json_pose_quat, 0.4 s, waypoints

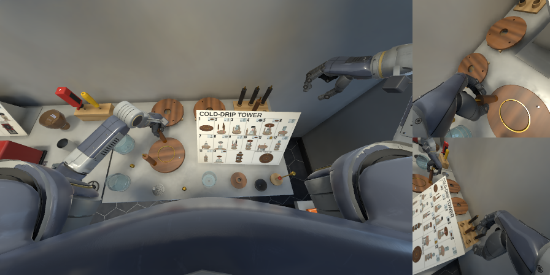R 401 -368 393, 4 3 -100, 77 64 5, 33, tips 15 23 125, 24 71 125, 6 71 125, -10 40 66, -22 39 59. L 413 205 133, -26 6 -96, -94 20 27, 20, tips 16 -30 124, 24 -64 125, 6 -65 125, -10 -40 61, -21 -39 56. Base. Head -3 66. Camera 92 -3 767, 41 -2 -91, -5 -100 0
{"right": {"position": [0.401, -0.368, 0.393], "rotation": [0.012, 0.425, 0.905, 0.022], "gripper": 0.033, "thumb": [0.015, 0.023, 0.125], "index": [0.024, 0.071, 0.125], "middle": [0.006, 0.071, 0.125], "ring": [-0.010, 0.040, 0.066], "little": [-0.022, 0.039, 0.059]}, "left": {"position": [0.413, 0.205, 0.133], "rotation": [0.082, 0.622, -0.771, -0.106], "gripper": 0.020, "thumb": [0.016, -0.030, 0.124], "index": [0.024, -0.064, 0.125], "middle": [0.006, -0.065, 0.125], "ring": [-0.010, -0.040, 0.061], "little": [-0.021, -0.039, 0.056]}, "base": [0.000, 0.000, 0.000], "head": [-0.051, 1.150]}

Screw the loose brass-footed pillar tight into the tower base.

{"right": {"position": [0.401, -0.369, 0.392], "rotation": [0.010, 0.419, 0.908, 0.022], "thumb": [0.014, 0.022, 0.125], "middle": [0.006, 0.070, 0.125], "ring": [-0.010, 0.040, 0.065], "little": [-0.021, 0.039, 0.059]}, "left": {"position": [0.413, 0.204, 0.133], "rotation": [0.031, 0.212, -0.968, -0.128], "gripper": 0.006, "thumb": [0.015, -0.040, 0.121], "index": [0.023, -0.061, 0.124], "middle": [0.006, -0.060, 0.124], "ring": [-0.010, -0.040, 0.058], "little": [-0.021, -0.040, 0.053]}, "base": [-0.001, 0.000, 0.001], "head": [-0.049, 1.144]}
